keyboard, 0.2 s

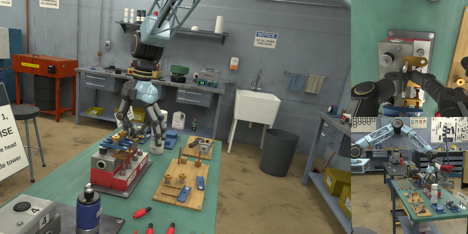R -104 287 802, -6 100 1, 98 7 -20, 0, tips 0 -11 175, 30 94 176, 0 9 177, -30 95 176. Camera 415, 3 27 96, 99 -12 0

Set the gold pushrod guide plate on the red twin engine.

> f5
